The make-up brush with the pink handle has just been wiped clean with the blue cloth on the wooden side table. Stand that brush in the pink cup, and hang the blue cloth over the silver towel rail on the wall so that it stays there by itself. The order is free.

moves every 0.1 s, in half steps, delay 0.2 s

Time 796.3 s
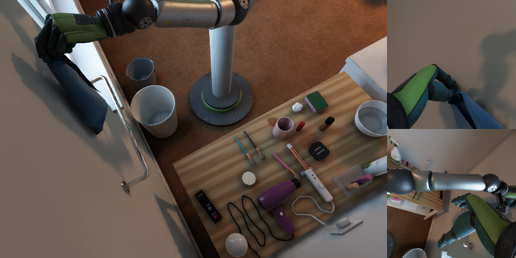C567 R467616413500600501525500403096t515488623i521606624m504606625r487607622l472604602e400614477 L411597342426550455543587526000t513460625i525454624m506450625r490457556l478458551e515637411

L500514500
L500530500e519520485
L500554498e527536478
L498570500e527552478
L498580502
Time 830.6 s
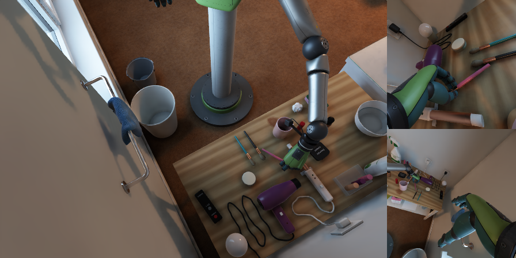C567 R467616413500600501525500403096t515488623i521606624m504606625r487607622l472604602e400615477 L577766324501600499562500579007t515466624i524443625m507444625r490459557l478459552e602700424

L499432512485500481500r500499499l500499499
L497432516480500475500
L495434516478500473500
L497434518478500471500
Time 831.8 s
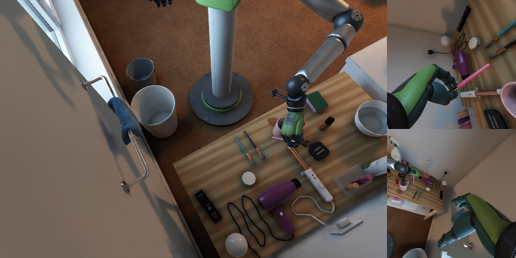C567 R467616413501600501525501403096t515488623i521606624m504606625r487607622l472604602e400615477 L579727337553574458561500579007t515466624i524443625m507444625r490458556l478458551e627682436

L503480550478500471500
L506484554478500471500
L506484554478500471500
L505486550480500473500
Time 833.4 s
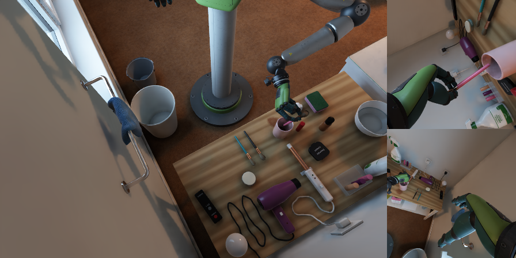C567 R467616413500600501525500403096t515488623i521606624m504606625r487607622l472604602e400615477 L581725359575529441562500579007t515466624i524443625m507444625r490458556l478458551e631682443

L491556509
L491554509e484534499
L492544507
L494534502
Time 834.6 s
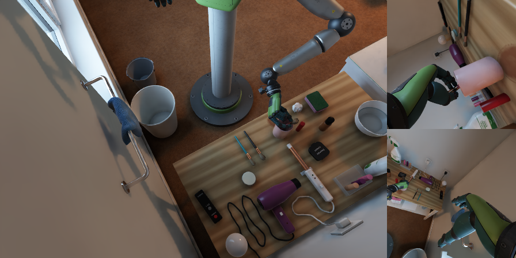C567 R467616413500600501525500403096t515488623i521606624m504606625r487607622l472604602e400615477 L579744361575529441562500579012t515468625i524441625m507442626r490458556l478458551e626694444

Lt500510499i500489500m500488499r500503503l501502504
Lt500507500r500502506l500501503
Li499494500l501502505
Lr500500503l500500503
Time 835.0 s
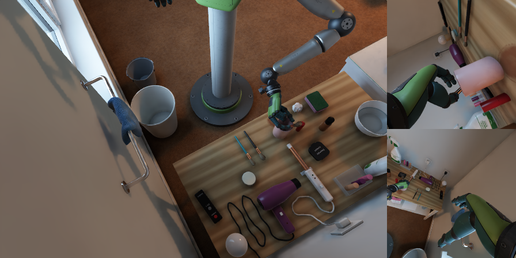C567 R467616413500600501525500403096t515488623i521606624m504606625r487607622l472604602e400615477 L579744361575529441562500579030t515476624i524432625m507431625r490460559l478459554e626694444

Lm499500500r500500502l500500503
Lr500500502l500500502
Lr500500502
Lr500500502
Lr500500502l501500501
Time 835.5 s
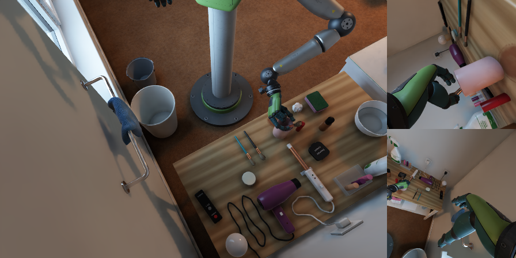C567 R467616413500600501525500403096t515488623i521606624m504606625r487607622l472604602e400615477 L579744361575529441562500579032t515477625i523430625m506430625r490460564l478460558e626694444

hold
L498500502
L490496507l500501501
L479490515
L464480529
L451470540
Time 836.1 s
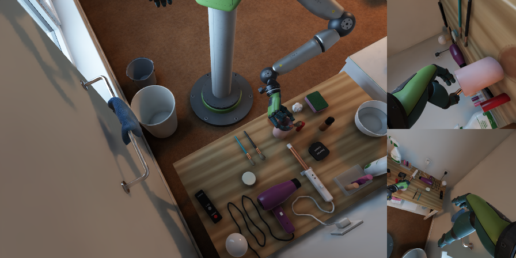C567 R467616413500600501525500403096t515488623i521606624m504606625r487607622l472604602e400615477 L577743362575529441562500578032t515477625i523430625m506430625r490460566l479461559e626695444

L447454540
L452438535
L466428526
L477426520
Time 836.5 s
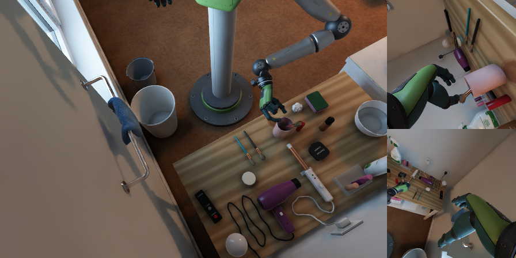C567 R467616413500600501525500403096t515488623i521606624m504606625r487607622l472604602e400615477 L568737369575529441562500578032t515477625i523430625m506430625r490460566l479461560e624698444

L485442511e497490484
L490464507
L496484502
L500494500
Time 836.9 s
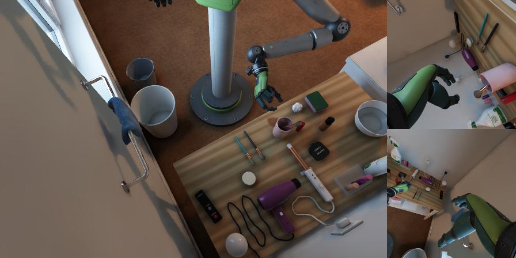C567 R467616413500600501525500403096t515488623i521606624m504606625r487607622l472604602e400615477 L562721374575529441562500578032t515477625i523430625m506430625r490460566l479461560e623696441

hold
hold
hold
hold
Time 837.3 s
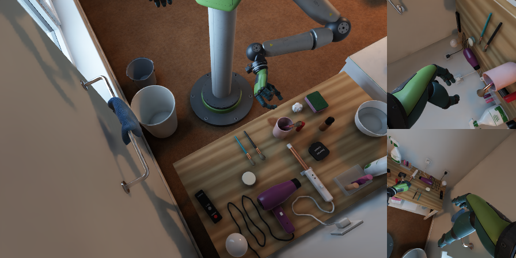C567 R467616413500600501525500403096t515488623i521606624m504606625r487607622l472604602e400615477 L562720374575529441562500579032t515477625i523430625m506430625r490460566l479461560e622696441

hold
hold
hold
hold
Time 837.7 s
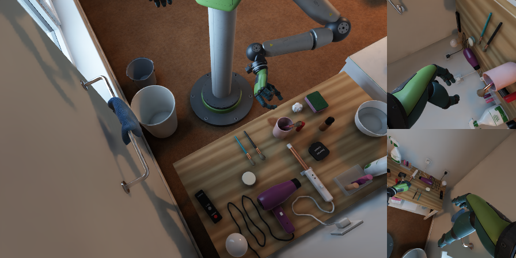C567 R467616413500600501525500403096t515488623i521606624m504606625r487607622l472604602e400615477 L562720374575529441562500579032t515477625i523430625m506430625r490460566l479461560e622696441

hold
hold
hold
hold
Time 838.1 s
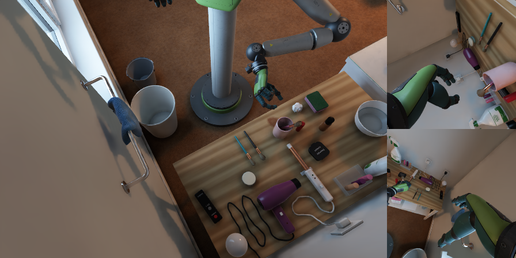C567 R467616413500600501525500403096t515488623i521606624m504606625r487607622l472604602e400615477 L562720374575529441562500579032t515477625i523430625m506430625r490460566l479461560e622696441

done
